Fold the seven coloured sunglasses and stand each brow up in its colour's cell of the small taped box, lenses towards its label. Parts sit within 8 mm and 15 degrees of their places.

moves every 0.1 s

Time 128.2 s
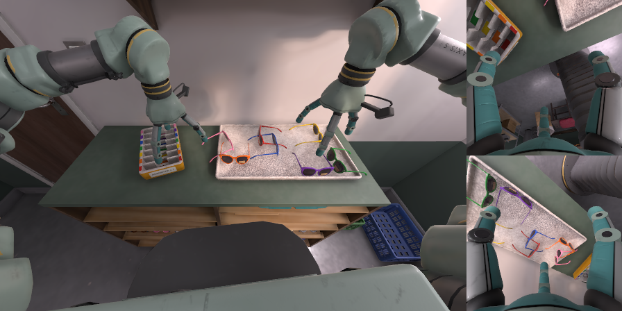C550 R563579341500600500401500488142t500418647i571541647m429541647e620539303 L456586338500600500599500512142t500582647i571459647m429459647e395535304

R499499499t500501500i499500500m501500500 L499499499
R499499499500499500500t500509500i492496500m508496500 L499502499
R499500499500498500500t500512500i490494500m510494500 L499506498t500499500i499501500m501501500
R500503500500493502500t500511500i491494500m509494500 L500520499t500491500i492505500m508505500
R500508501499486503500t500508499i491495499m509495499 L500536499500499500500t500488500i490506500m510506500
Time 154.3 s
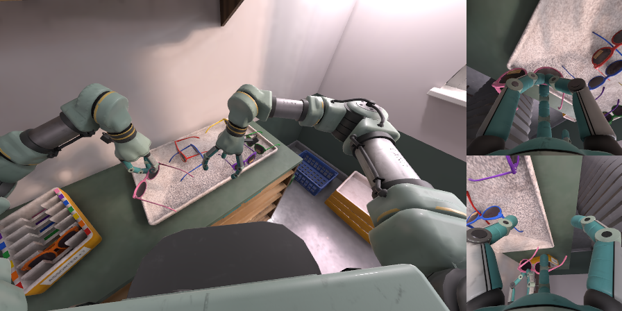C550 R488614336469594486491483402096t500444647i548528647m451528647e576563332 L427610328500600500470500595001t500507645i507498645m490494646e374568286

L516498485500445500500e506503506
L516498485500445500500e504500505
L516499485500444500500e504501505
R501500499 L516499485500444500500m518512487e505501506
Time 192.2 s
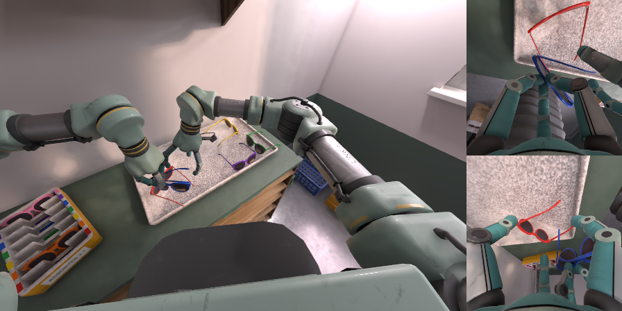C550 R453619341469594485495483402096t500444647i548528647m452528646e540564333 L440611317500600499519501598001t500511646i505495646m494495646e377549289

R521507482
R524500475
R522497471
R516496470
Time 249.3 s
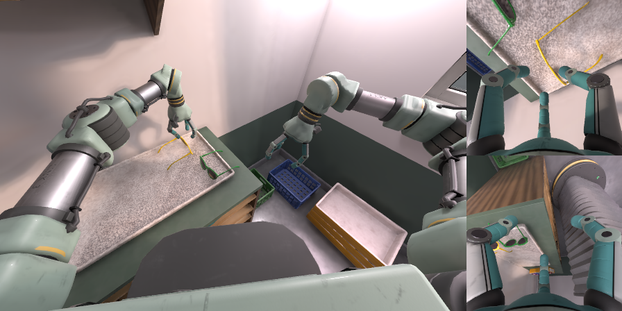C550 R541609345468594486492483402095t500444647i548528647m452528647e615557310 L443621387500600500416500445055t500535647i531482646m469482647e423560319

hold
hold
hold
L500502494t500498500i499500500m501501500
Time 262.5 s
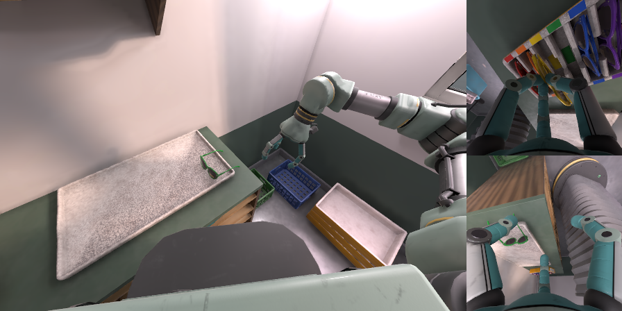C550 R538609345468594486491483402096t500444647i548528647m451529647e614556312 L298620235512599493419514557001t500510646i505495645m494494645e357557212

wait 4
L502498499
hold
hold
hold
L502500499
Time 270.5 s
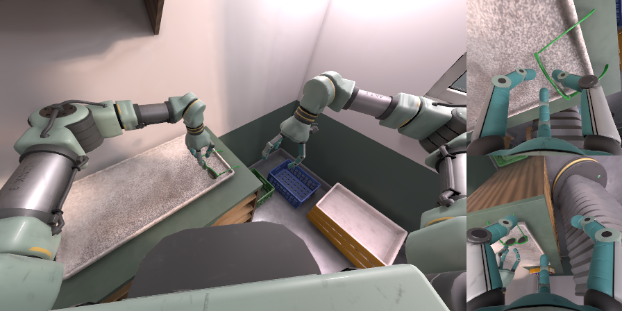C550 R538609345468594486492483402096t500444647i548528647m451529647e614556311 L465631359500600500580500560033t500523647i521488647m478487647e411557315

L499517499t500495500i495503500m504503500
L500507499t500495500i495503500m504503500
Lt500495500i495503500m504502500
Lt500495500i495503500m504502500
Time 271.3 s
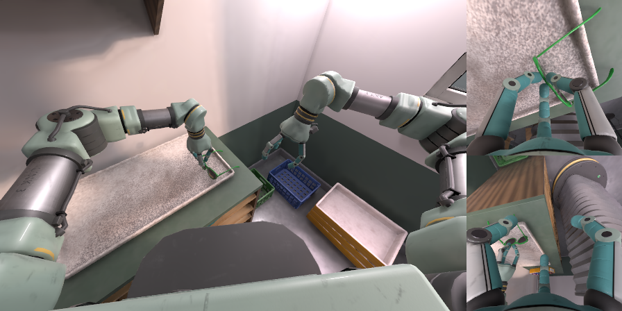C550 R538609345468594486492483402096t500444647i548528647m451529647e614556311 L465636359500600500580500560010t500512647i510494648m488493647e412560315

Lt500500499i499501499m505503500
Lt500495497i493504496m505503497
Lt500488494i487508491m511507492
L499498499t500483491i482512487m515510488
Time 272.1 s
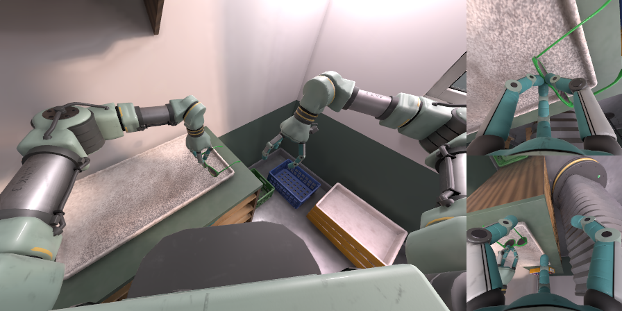C550 R538609345468594486492483402096t500444647i548528647m451529647e614556311 L465633359500600500580500560001t500510646i505494645m493494644e411559315

R495499498 L497444496500498500500
R490499497 L495439491500496500500
R475501495 L487448478500490500500i488514490
R459502492 L479463464500483500500
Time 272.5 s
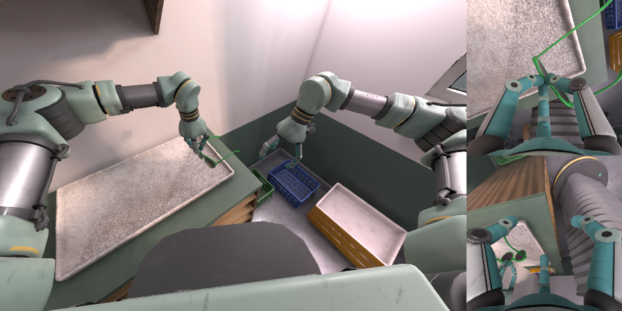C550 R533609344468594486492483402096t500444647i548528647m451529647e612556313 L462613356500600500576500565001t500510646i505495645m494494644e408547313

R439505489 L468480448500474500500
R425506487 L461491436499468500500
R416507486 L456497428499464500500
R415506485 L456499426499463500500
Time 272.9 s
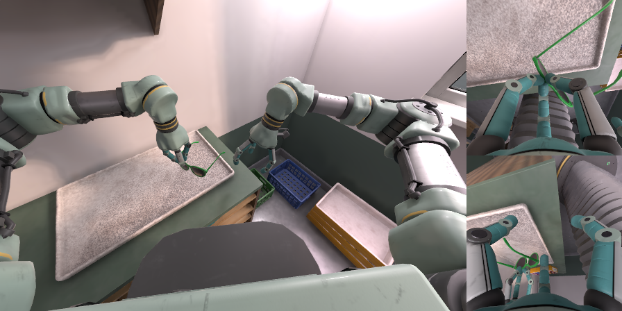C550 R510611340469594486492483402096t500444647i548528647m451529647e598559323 L451610336500600500549500587001t500510646i505495645m494495644e392545303

R425506486 L462499433499467500500t499485491i489515490
R439505488 L469499445499473500500
R459503492 L480499462499481501500
R477501495 L489499478499488501500
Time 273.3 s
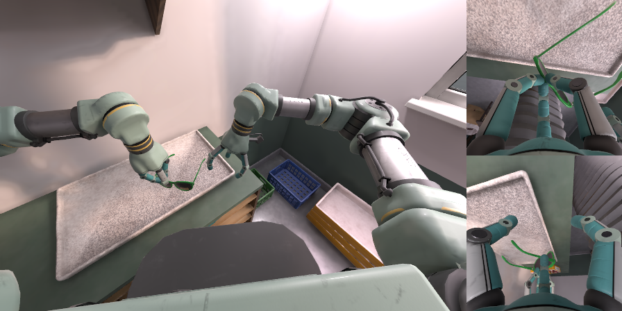C550 R491613337469594486492483402096t500444647i548528647m451529647e580562331 L442610319500600500521500598001t500510646i506495645m494495644e378548291

R490500498 L496499490
hold
L501499498500500500500
Lt499484491i490515490
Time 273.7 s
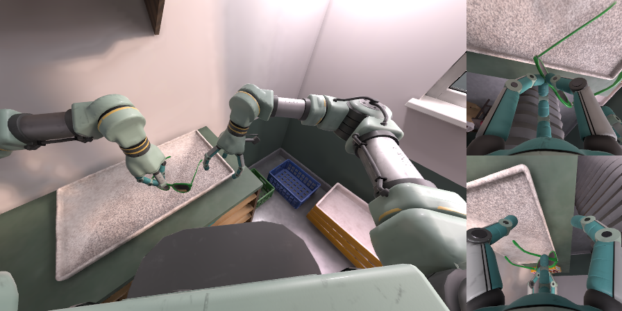C550 R489614336469594486491483402096t500444647i548528647m451529647e576562331 L440610317500600499518501598001t500510646i506495645m494495644e376548289

hold
hold
L501498499
hold
L502498500t499484491i490516491
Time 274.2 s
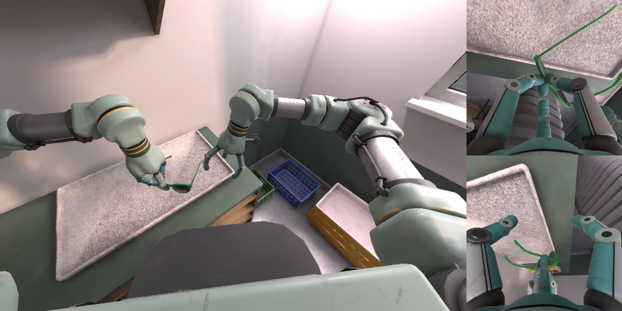C550 R489614336468594486492483402096t500444647i548528647m451529647e577562331 L441610317500600499518501598001t500510646i506496645m494495644e376548289

L503498500
Lt499484491
Lt499484491i490516490m511509491
Lt499484491m511509491
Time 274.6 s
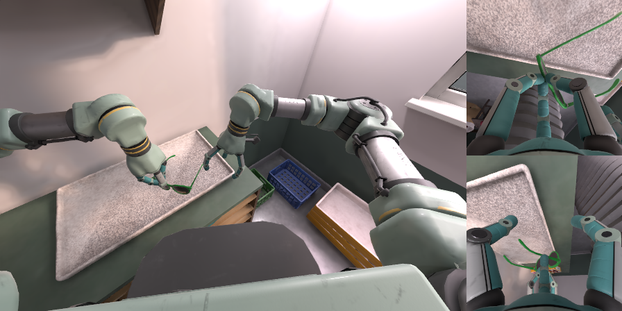C550 R489614336468594486492483402096t500444647i548528647m451529647e577562331 L441610317500600499518501598001t500510646i507497646m496494644e377548290

Lt499484491
Lt499483491i489514490
R501501496 Lt499483491
R499507487500502500500 Lt499483490m509509493
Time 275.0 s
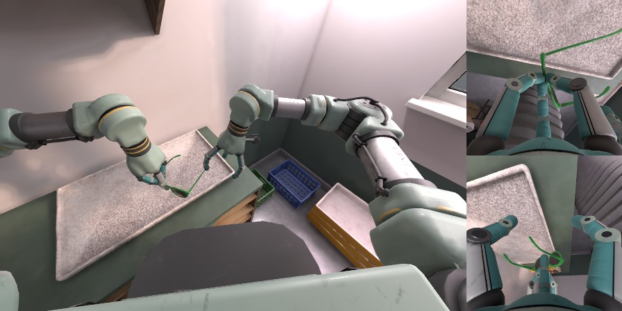C550 R489614336468594486492483402096t500444647i548528647m451529647e577562331 L441610317500600499518501598001t500511647i508498646m498495642e377548290

R494513480500504500500 Lt499483490
R483515482500507500500 Lt499483490
R472513489500509500500 Lt499483490i488512490
R461508494500509500500 Lt499483490i487512490
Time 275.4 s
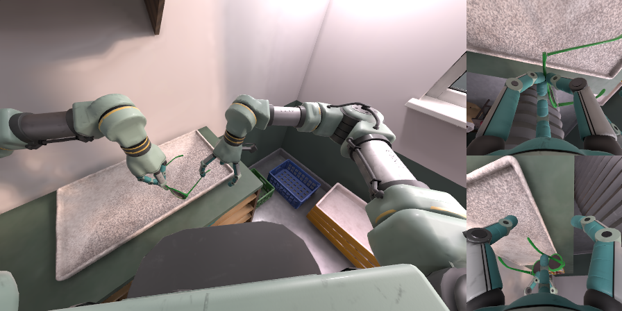C550 R485618331468594488485483403096t500444647i548528647m451529647e573566332 L441610317500600500518501598001t500511647i508498646m499495642e377548290

R457503494500507500500 Lt499483490
R458499486 Lt499483490
R464498479 Lt499483490
R475498476 Lt499483490i487511490
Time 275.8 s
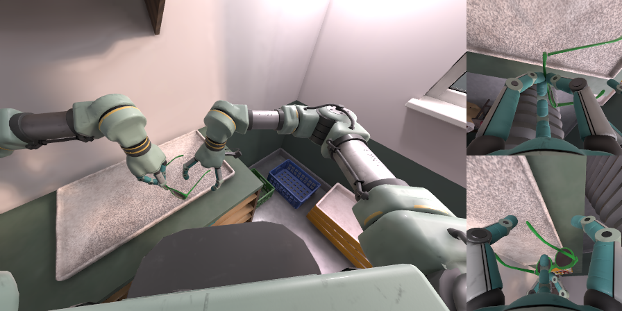C550 R471619328467594490479483404096t500444647i548528647m451529647e561568333 L441610317500600499518501598001t500511647i509498646m499494642e377548290

R486498482 Lt499483490
R495497493 Lt499483490
R500495508 Lt499483490
R501488528 Lt499483490
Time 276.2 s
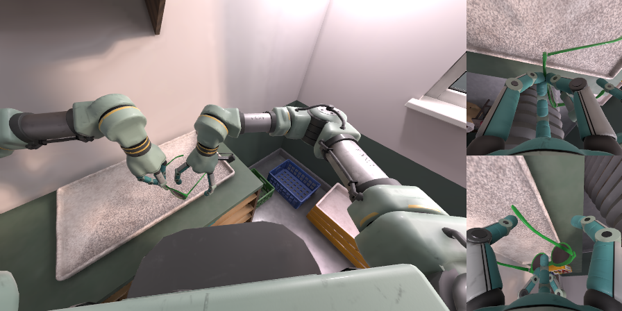C550 R467619324467594490479483404096t500444647i548528647m451529647e557568334 L441610317500600500518500598001t500511647i509498646m499494642e377548290

R495482542 Lt499483490
R478480546 Lt499483490
R460484540 Lt499483490i486510490
R446490530 Lt499483490
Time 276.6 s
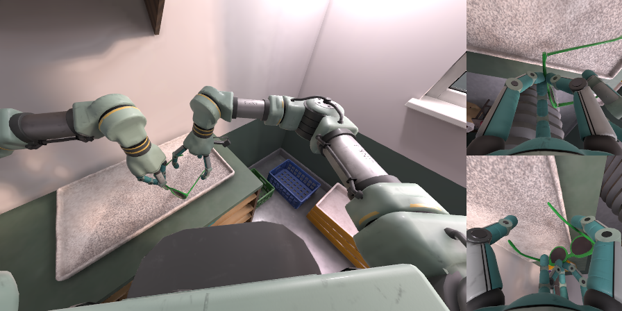C550 R461614338467594490479482404096t500444647i548528647m451529647e550563334 L441610317500600499518501598001t500511646i509498646m499494642e377548290

R444498521 Lt499483490
R455509512 Lt499483490
R472517505 Lt499483490
R494519499 Lt499483490
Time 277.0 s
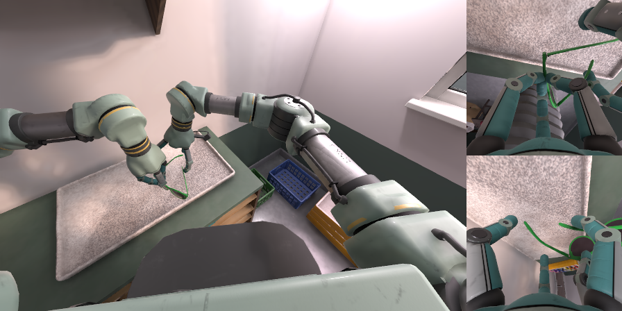C550 R446616344468594490480482404096t500444647i548528647m451529647e533562332 L441610317500600500518500598001t500511646i508498646m499494642e378548290

R512515494 Lt499483490
R532508488 Lt499483490
R544503482 Lt499483490
R549499473 Lt499483490
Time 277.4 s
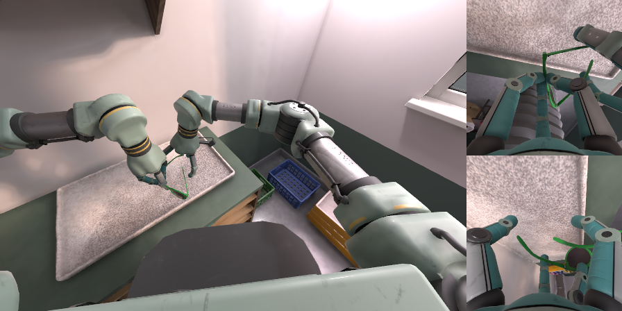C550 R452620341467594490479483404096t500444647i548528647m451529647e541565333 L441610317500600499518501598001t500511646i508498646m499494642e377548290

R544498465 Lt499483490i486509491
R532497459 Lt499483490
R520497460 Lt499482490
R509498467 Lt499483491i485509490m505511495
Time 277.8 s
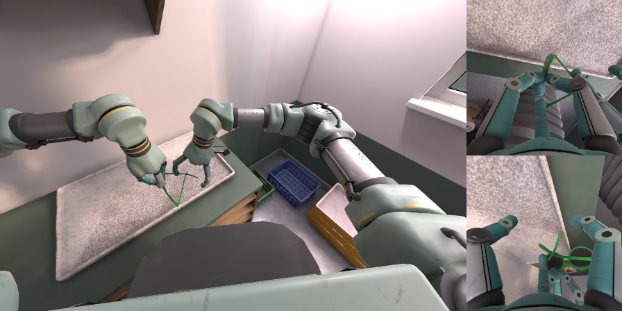C550 R464619330467594491479483404095t500444647i548528647m451524647e553567334 L441610317500600499518501598003t500509646i510498647m503491640e377548290

R502498476m501504499 Lt499484491i483509489m502514496
Rm499506499 Lt500488493i477508485m501511496
Rm498505499
hold
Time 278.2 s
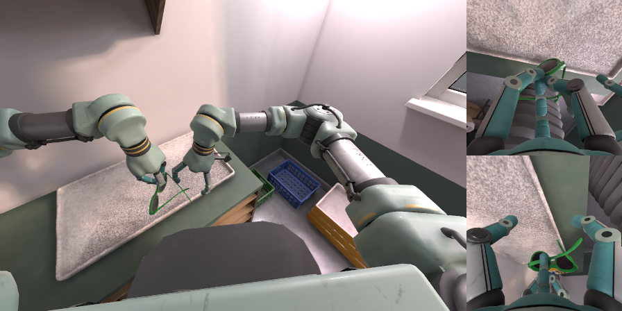C550 R465619325467594490479483404093t500444647i548528647m455525647e554567334 L441610317500600499518501598001t500504644i514500648m505495639e377548290

R501499498m495506500
Rm494506500
hold
R500498499m493506499 L501499500
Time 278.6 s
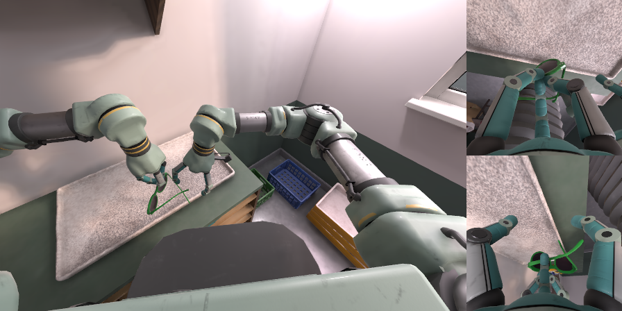C550 R465619324467594490479483404094t500444647i548528647m455527647e554567334 L441610317500600499518501598001t500504644i514500648m505495638e377548290

R499498501m492506499 L500499501
R495498505 L497499505
R491498511m492506499 L493499511
R485500519m491506499 L487501519
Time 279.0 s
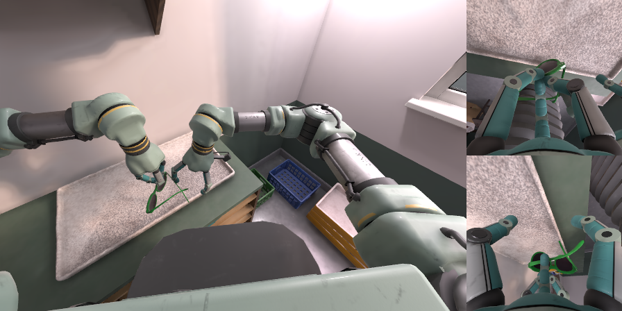C550 R464619326467594490479483404094t500444647i548528647m454527646e553567334 L440610318500600499518501598001t500504644i514500648m505495638e376548289

R480503526 L482504527
R475509532m491506499 L477509533
R473515535m491506499 L475516536
R473521536m491506499 L474522537
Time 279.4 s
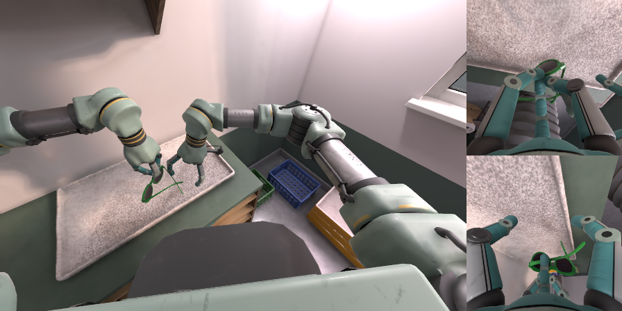C550 R456622336468594490479482404095t500444647i548528647m453528646e545568333 L433613328500600499518501598001t500504644i514500648m505495638e375549288

R473526535 L475527536
R476529531m491506500 L478530531
R480530525 L482532526t500492495m500508498
R486530517m491506500 L488532518
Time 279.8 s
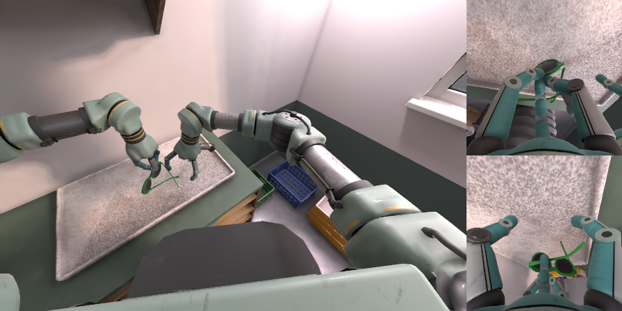C550 R449631345468594490479482404096t500444647i548528647m452528647e535572331 L425621338500600499518501598001t500504644i514500648m505495638e376554289

R492529509m491506499 L494531510
R496525503 L498527504
R498520500 L501522501
R499513499 L502515500
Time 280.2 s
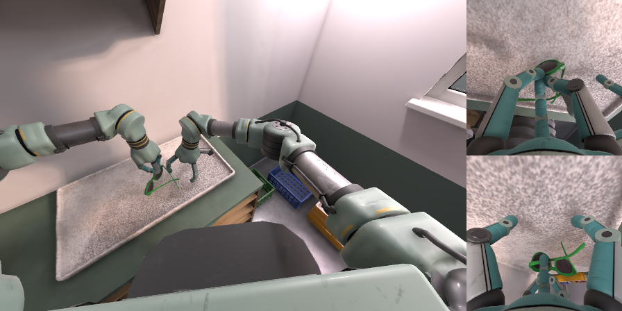C550 R446641349468594490479483404096t500444647i548528647m451528647e531577329 L422631342500600499518501598001t500504644i514500648m505495638e377559290

R499508498 L502509499
R500503499m493506499 L502504499
R501500500 Li476509485m502505498
R505497503 Lt500496497i481507488m499503500
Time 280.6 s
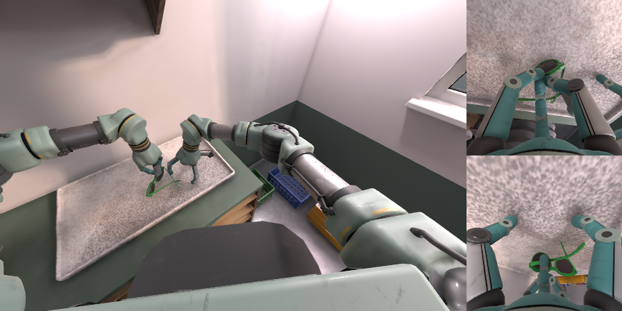C550 R446644350468594490479483404097t500444647i548528647m451528647e530579328 L422634342500600499518501598001t500504644i514500648m505494638e377560290

R509495507 Lt500507501i493500495m489497505
R511489510 Lt500517503i505493499m479492508
R511482510m497504499 L502500499t500519503i508491499m477490508
R509476508m504497500 Lt500515502i509487502m482496505
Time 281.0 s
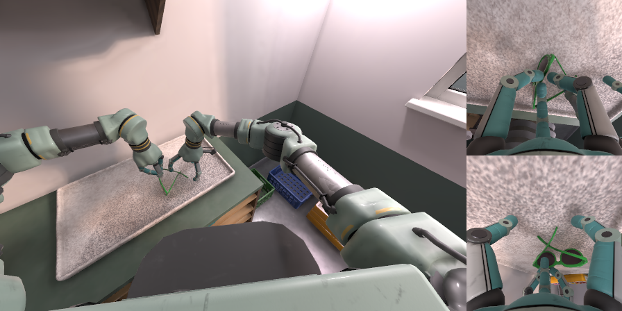C550 R449641352467594490479483404102t500444647i548528647m445533646e532577329 L422634342500600500518500598017t500518646i516496645m490489645e377560290

R506471504m506495501 Lt500507501i505492501
R504470500m506495501 L501497499
R505472498 L501495499t500499500m498500500
R512474494500499500500 L501488499t500499500
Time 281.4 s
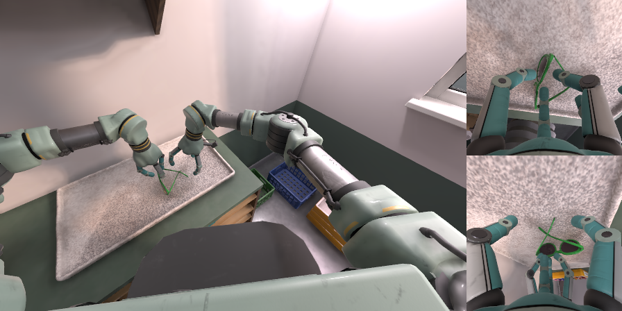C550 R450632354467594490479483404097t500444647i548528647m451529647e534572331 L422634342500600500518500598032t500525647i521488647m480488647e377560290

R522475491500498500500 L501480499
R535474485500497500500 L501474499500501500500
R547472480500496500500 L501471499500502500500
R556470475500495500500 L501476498500508500500
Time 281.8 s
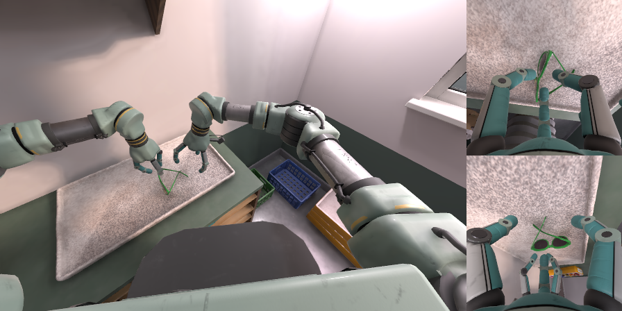C550 R459624350467594490482483403096t500444647i548528647m451528647e546567333 L423627342500600500519500598032t500524647i521488647m480488646e377556290

R561469473500495500500 L500483499500515500500
R562473472499495500500 L499492499500526500500
R561478473499495500500 L497498499500535500500
R554485475499495500500 L497501500500542500500
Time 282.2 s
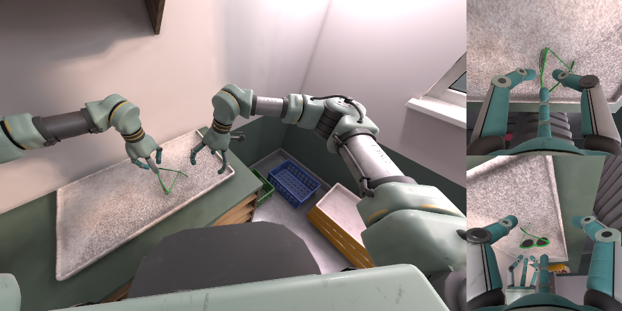C550 R479615342468594488487483402096t500444647i548528647m451528647e567562333 L422624342500600500542500591032t500524647i521488647m480488646e376553289

R544490480499496500500 L496502500500546500500
R531494486500497500500 L497501500500548500500
R519497491 L498501500500549500500
L499500500500549500500
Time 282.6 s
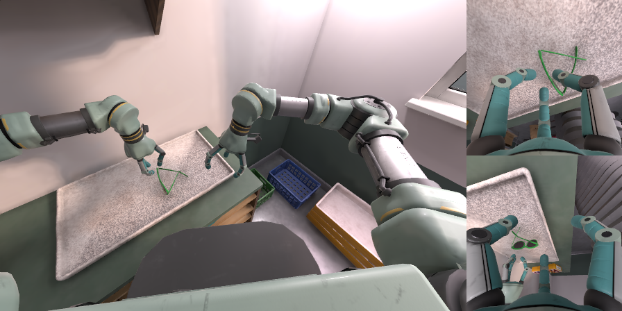C550 R491613337468594487491483402096t500444647i548528647m451528647e579561331 L420624342500600500582500557032t500524647i521488647m480488646e376551289

R504499497 L499500499500548500500
L500499499500542500500
L500499499500534500500
L501498499500524500500
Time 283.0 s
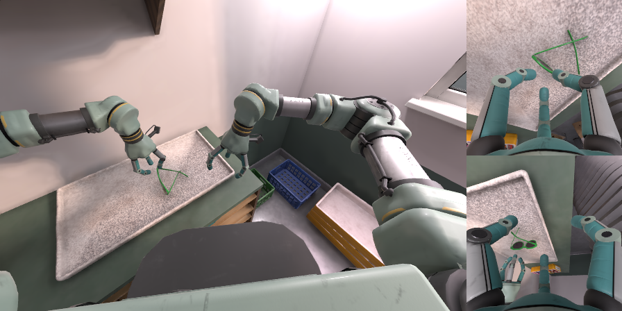C550 R492613336468594487491483402096t500444647i548528647m451528647e580561331 L420625342500600500599500515032t500524647i521488647m480488646e376549289

L501499498500515500500
hold
hold
L501498499
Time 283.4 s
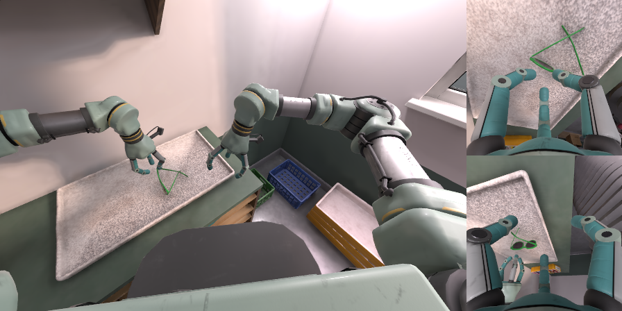C550 R492613336468594487491483402096t500444647i548528647m451528647e580561331 L420625342500600500600500497032t500524647i521488647m480488646e376549289

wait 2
L501498499500499500500
L501498499500496500500
L501499498500489500500
L502499498500481500500t500495500i496502500m503502500
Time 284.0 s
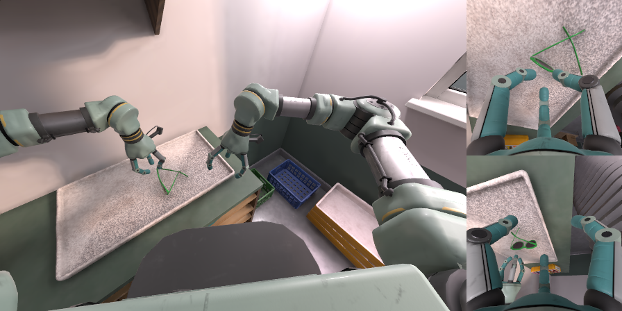C550 R492613336468594487491483402096t500444647i548528647m451528647e580561331 L420625342500600500600500504032t500524647i521488647m480488646e376549289

L502499497500472500500m504502500
L502499497500467500500i496502500m504502500
L502500497501467500500t500496498i495503498m505503498
L502503497501471500500t500499500i499501500m501501500
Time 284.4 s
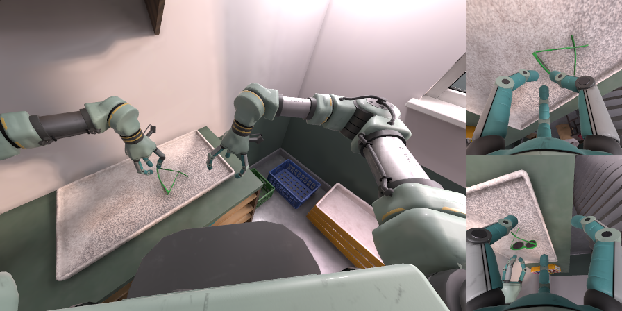C550 R492613336468594487491483402096t500444647i548528647m451528647e580561331 L420625342500600500594500534022t500519646i517490646m484490646e376551289

L502511497500479500500
L501519498500487500500t500498501i498501501m501501501
L501525499t500496500i496502500m503502500
L501526499t500495500m504502500
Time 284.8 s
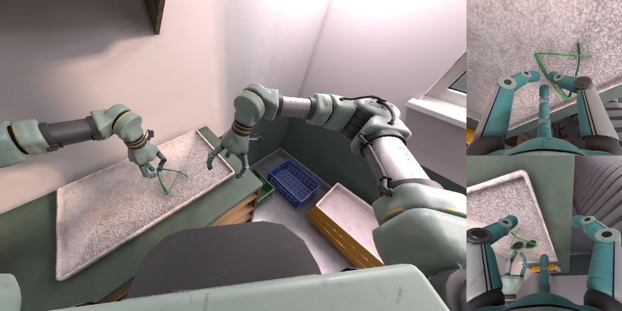C550 R492613336468594487491483402096t500444647i548528647m451528647e580561331 L421631342500600500585500552016t500515647i514492647m486492646e376555289

L501520499t500495500i495502500m504502500
L501513499t500495500i496502500m504502500
Lt500495500i496502500m504502500
Lt500499500i500501500m500501500
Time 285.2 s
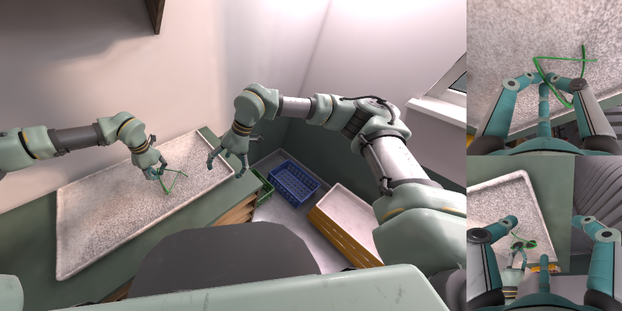C550 R492613336468594487491483402096t500444647i548528647m451528647e580561331 L421636342500600500585500552008t500511647i510493647m489493647e376558290

Lt500494497i494505496m506505496
Lt500489493i487509491m513509491
Lt500485491i482511488m517511488
Lt500485491i486511489m514511490
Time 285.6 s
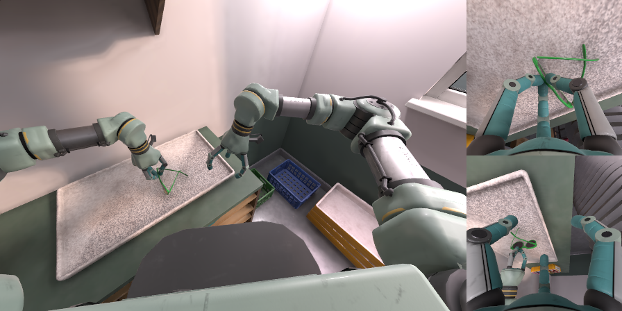C550 R492613336468594487491483402096t500444647i548528647m451528647e580561331 L421636342500600500585500552002t500510646i506494645m494494644e376558290

L501496499i488512491m514511490
L501492499i486511490
L501479499
L501462499
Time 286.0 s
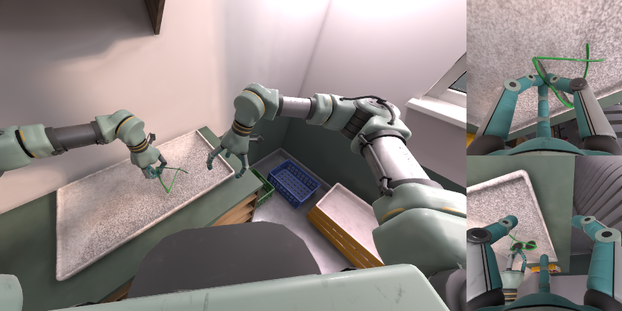C550 R492613336468594487491483402096t500444647i548528647m451528647e580561331 L421634341500600500585500552002t500510646i505494645m494494644e376557289

L502447497500498500500
L504437495500496500500
R500499499 L509442489500490500500
R499499499 L515456481500483501500
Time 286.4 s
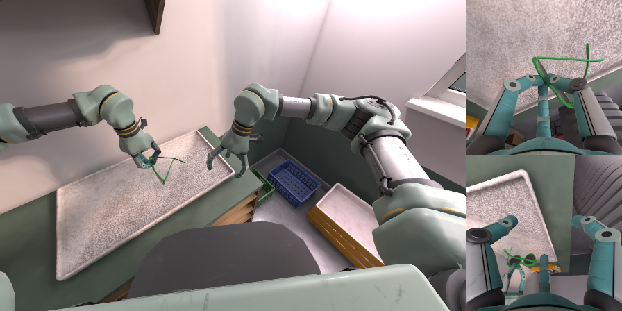C550 R492613336468594487491483402096t500444647i548528647m451528647e580561331 L422615340500600501582499557002t500510646i505494645m494494644e375547288

R498499499 L523473472499474501500
R497500499 L529487464499466500500
R496500498 L533494459499461500500
R496500498 L535498456500459500500
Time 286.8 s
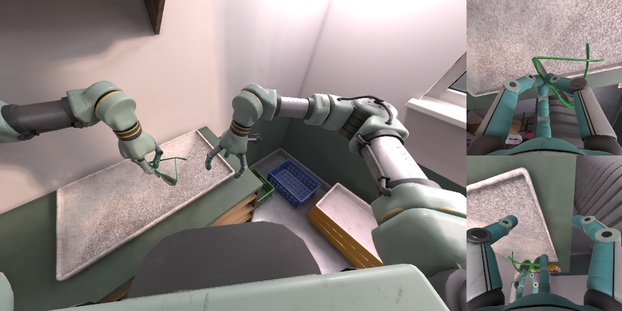C550 R490613336468594487491483402096t500444647i548528647m451528647e578561331 L431610329500600500555500583002t500510646i505494645m494494644e375546287

R496500498 L532499459500462500500
L528499465500467500500
R498499499 L521499475500476500500
R499499499 L513499484499484500500
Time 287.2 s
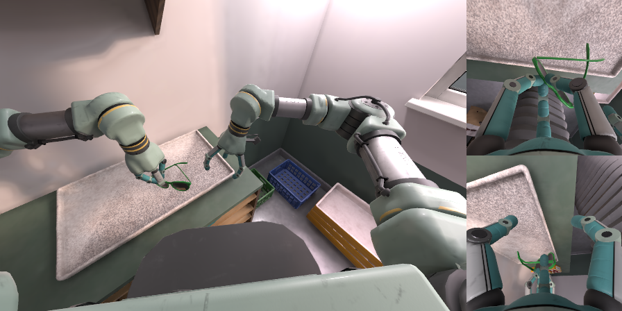C550 R489614336468594487491483402096t500444647i548528647m451528647e577561331 L440610318499600500523500597002t500510646i505494645m494494644e376549289

L507499492
L503499496
hold
hold
hold
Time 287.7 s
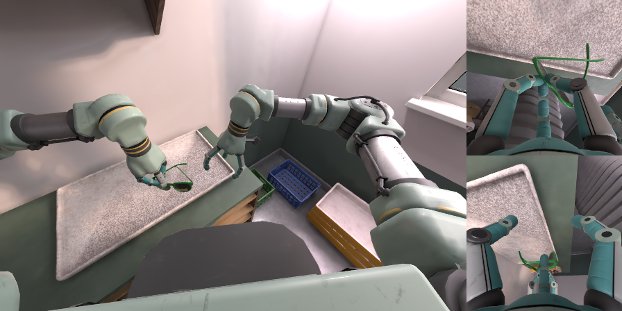C550 R489614336468594487491483402096t500444647i548528647m451528647e577561331 L441610317500600499518501598002t500510646i505494645m494494644e377549290

R494502500500499500500
R486506500
R476511500500498500500
R469512500500498500500
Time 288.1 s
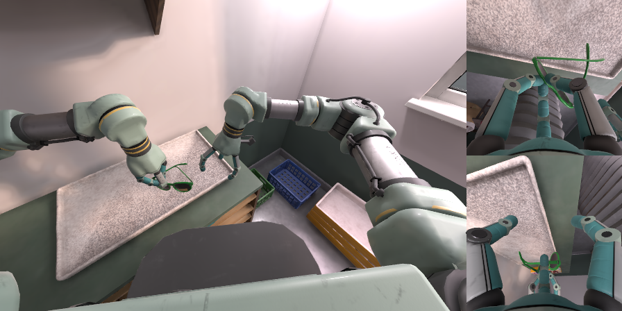C550 R484616337469594486493483402096t500444647i548528647m451528647e573562332 L441610317500600499518501598002t500510646i505494645m494494644e377549290

R466510497500497500500
R466506494
R468502489
R472499486
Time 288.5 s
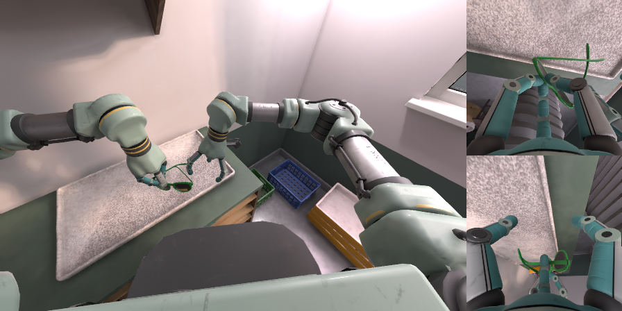C550 R473619335469594485495483402096t500444647i548528647m451528647e562564334 L441610317500600499518501598002t500510646i505494645m494494644e377549290

R477498482
R482497481
R488498481
R493498483
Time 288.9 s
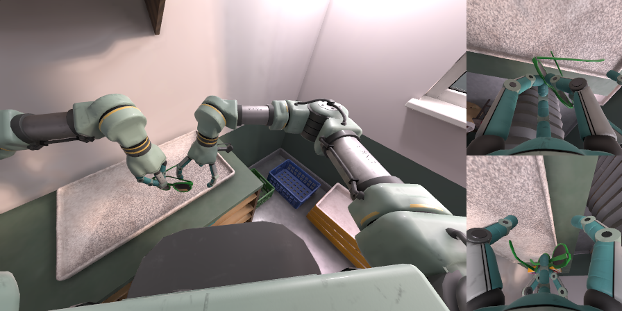C550 R467618330469594485495483402096t500444647i548528647m451528647e556565334 L441610317500600499518501598002t500510646i505494645m494494644e377549290

R497498490
R499496499
R500490510
R498483519
